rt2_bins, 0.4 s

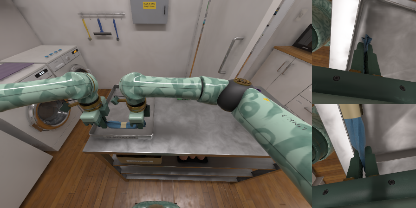R 424 69 82, 0 0 -100, 100 0 0, 7. L 426 230 83, -2 0 -100, 100 1 -2, 4. Base. Head 0 45. Camera 164 1 476, 71 0 -71, 0 -100 0

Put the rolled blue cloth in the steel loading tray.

0 128 128 128 128 128 128 246 128 128 128 128 128 128 251 128 132 128 128 128
